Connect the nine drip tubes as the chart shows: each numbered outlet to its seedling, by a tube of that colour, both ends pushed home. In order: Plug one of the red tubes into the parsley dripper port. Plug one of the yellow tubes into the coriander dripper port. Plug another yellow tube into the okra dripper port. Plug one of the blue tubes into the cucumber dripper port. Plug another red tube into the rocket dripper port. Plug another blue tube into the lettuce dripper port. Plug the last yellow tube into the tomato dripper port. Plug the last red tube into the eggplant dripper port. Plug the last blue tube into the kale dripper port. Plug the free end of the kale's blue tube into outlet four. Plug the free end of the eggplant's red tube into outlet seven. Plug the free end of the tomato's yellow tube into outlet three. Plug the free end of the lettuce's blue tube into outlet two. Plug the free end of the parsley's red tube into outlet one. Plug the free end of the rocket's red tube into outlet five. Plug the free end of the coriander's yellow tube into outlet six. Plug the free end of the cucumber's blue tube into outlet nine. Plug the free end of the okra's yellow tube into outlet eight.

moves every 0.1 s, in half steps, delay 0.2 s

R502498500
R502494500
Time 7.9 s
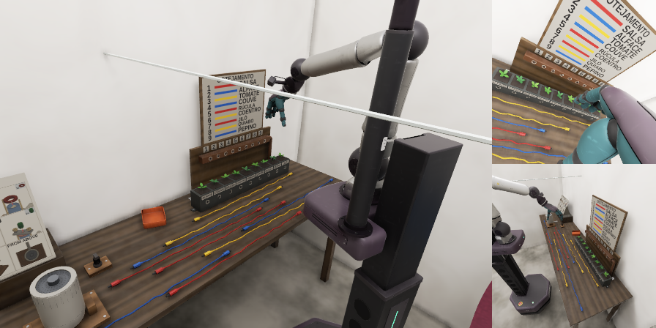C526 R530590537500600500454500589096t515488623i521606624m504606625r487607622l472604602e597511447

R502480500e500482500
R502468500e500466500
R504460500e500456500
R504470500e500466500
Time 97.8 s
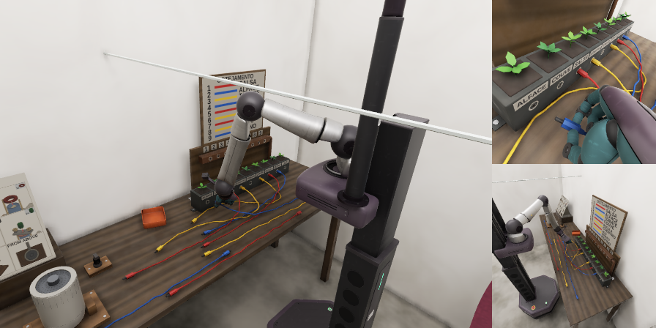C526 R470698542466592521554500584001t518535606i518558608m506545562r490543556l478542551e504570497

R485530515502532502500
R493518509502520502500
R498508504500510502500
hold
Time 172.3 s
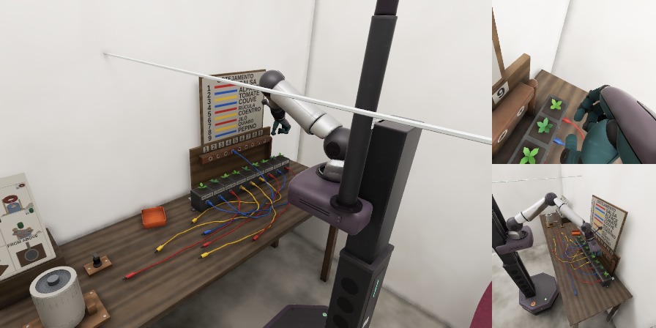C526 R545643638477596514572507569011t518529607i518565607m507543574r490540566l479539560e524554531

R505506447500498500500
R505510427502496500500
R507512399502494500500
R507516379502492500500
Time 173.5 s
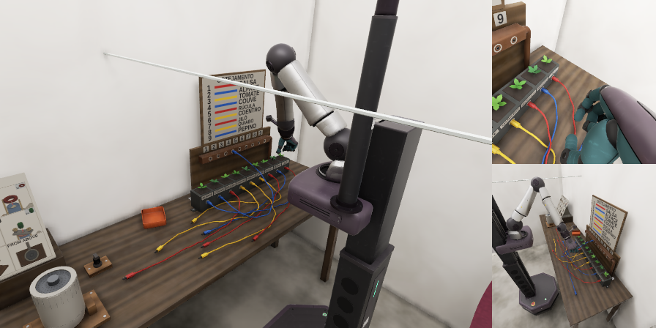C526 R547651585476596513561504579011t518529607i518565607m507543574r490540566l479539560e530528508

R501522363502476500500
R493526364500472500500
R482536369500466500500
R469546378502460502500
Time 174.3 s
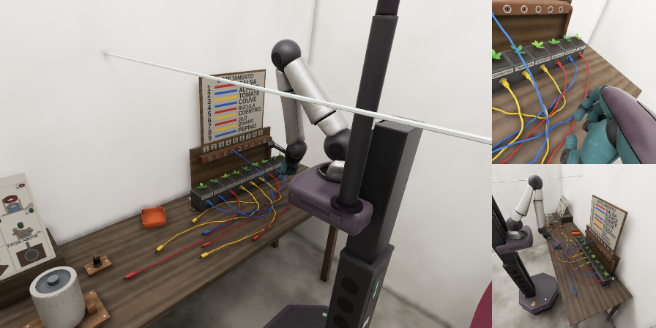C526 R540665542473596506525501597011t518529607i518565607m507543574r490540566l479539560e528531510

R430596434500436502500
R436596434500432502500
R446592435500430502500
R454586434500428502500
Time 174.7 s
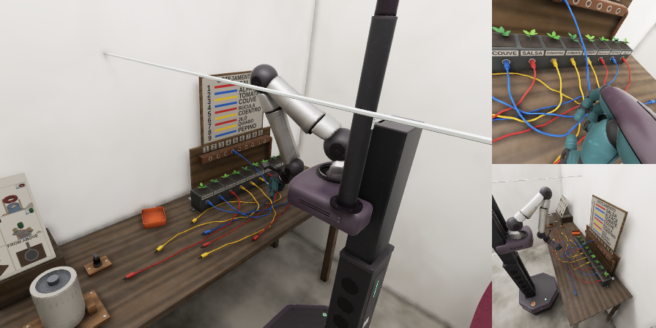C526 R527681530472596496488501599011t518529607i518565607m507543574r490540566l479539560e512553515

R464578433500428504500e451616489
R474570432500428504500e458608480
R484560435500434502500
R493550442500442502500
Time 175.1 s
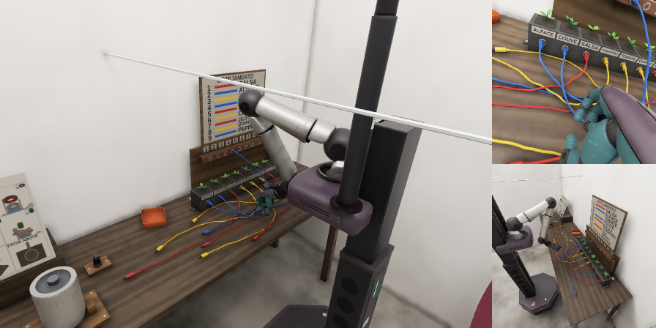C526 R519695517475596484448500585011t518529607i518565607m507543574r490540566l479539560e503573514

R498536458500456502500
R502522474500470502500
R501512486500484500500
R499506492500492500500
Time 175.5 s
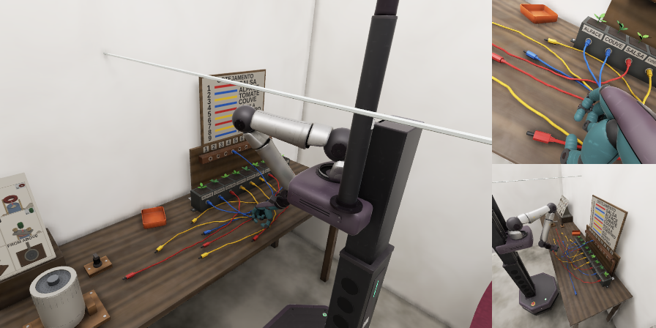C526 R518702509480596478425500567011t518529607i518565607m507543574r490540566l479539560e500584510

R502504496500494500500
R502502496
hold
hold
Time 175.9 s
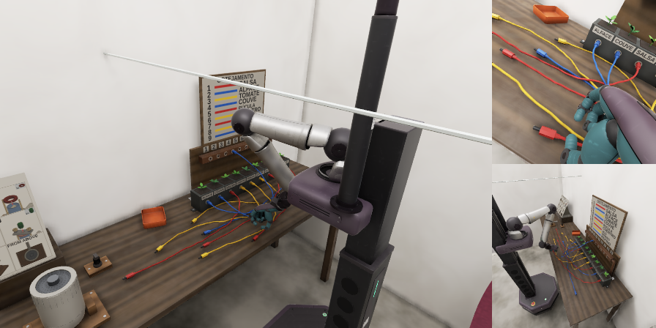C526 R518703508481596477422500563011t518529607i518565607m507543574r490540566l479539560e500585510

hold
R497508492500496500500
R494518482500494500500
R489530473500490500500
R489534469500490500500
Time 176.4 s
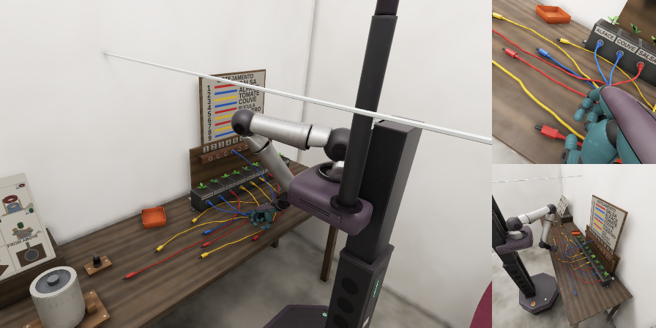C526 R517705506482596477421500562011t518529607i518565607m507543574r490540566l479539560e499587509

R492536475500492500500
R494532482500494500500
R499528490
R500522496e499524494
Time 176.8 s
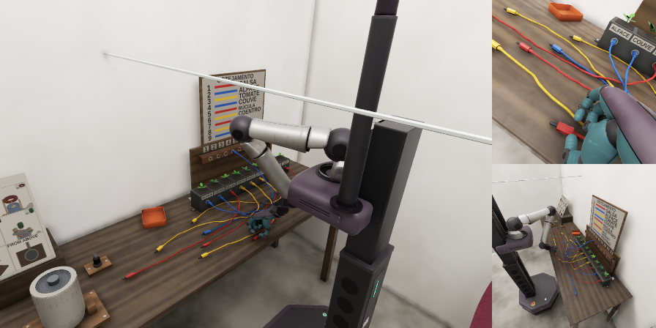C526 R515711502483596476418500558011t518529607i518565607m507543574r490540566l479539560e498592507

R502514498e500516496
Re497506494
hold
R502500500t500505500i500496501
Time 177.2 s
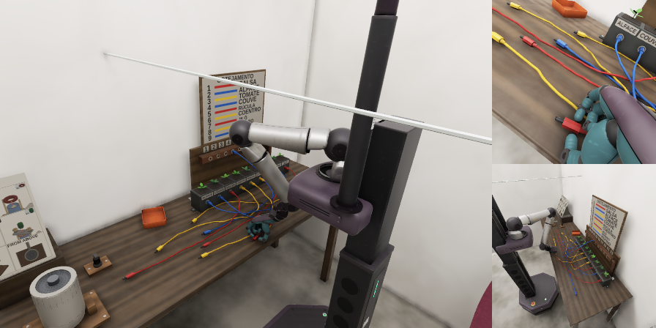C526 R515714501483596476418500557011t518529607i518565607m507543574r490540566l479539560e498595506

hold
Ri500495500
Rt500502500i501494500
hold
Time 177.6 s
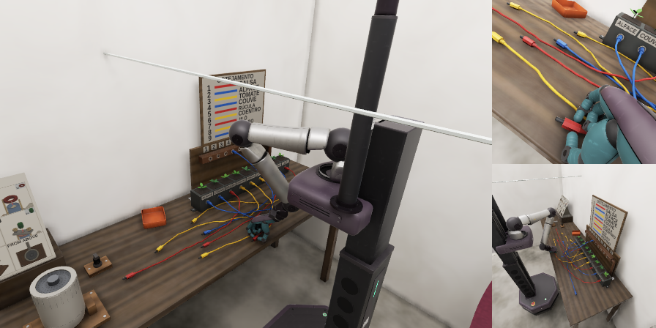C526 R515714501483596476418500557005t518533607i518562608m507543574r490540566l479539560e498595506

Rt500501498i501496498
Rt501511493i502487492m500500498r500501498l500501498
Rt502520488i504480486m500500497r500500497l501500497
Rt503522487i505479486m500500497
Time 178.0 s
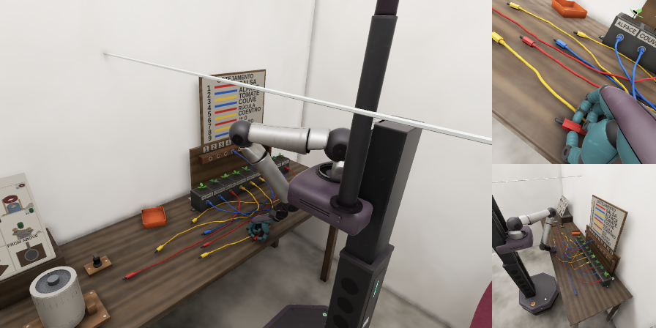C526 R515714501483596476418500557003t517534606i518559607m507543573r490540566l478539559e498595506

Rm500500497r500500497l501501497
Rm500500497r500500497l501500497
Rm500500497
Ri505479486m500500497r500500497l500500498
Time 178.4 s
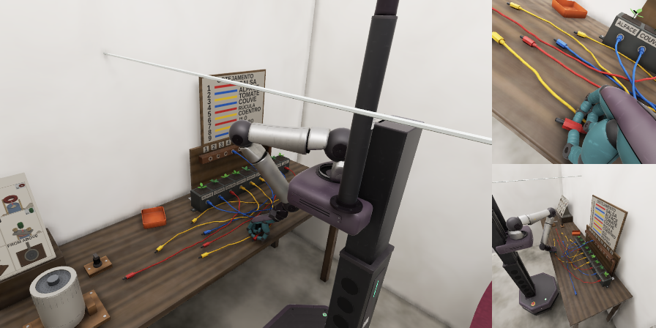C526 R515714501483596476418500557000t517536605i518558607m507543569r490540562l479540556e498595506

hold
Rt503521487m500500497r500501497l500500498
hold
Rm500500497l500501498
R500492502m500501498r499501498
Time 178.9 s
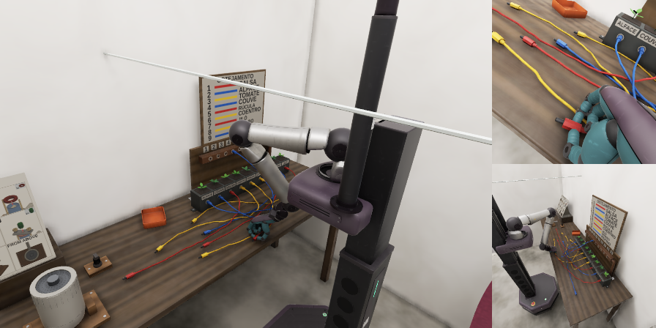C526 R515714501483596476418500557000t517536605i518559607m507543565r491541558l479539553e498595506

R499478506500504500500
R496464516498514500500
R493458529498526502500m500501499r500502499l500501499
R496454539496542502500
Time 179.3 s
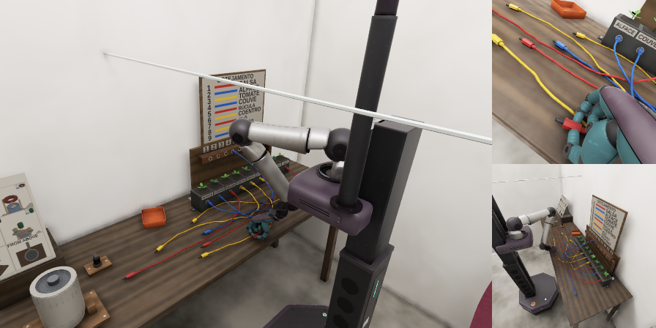C526 R514711502483596476419500559001t517536605i518559607m507544563r490541556l479541551e498592506

R498452544496556502500
R504448542494566501500e523434526
R510446539494570503500
R515444535496570502500
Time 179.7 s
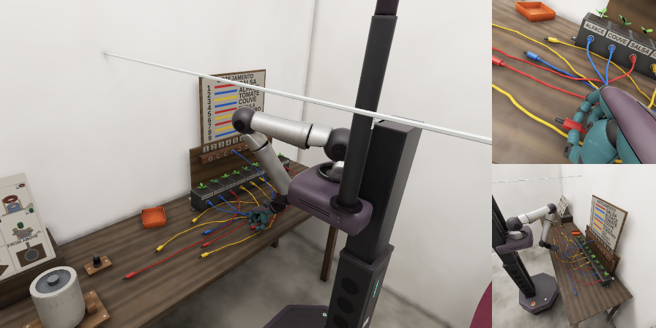C526 R513703510475595480440501580001t517536605i518559607m507545562r490543556l478542551e501581512

R517442531496570502500
R519442528496570502500
R519442526496572504500
R521444526497572506500
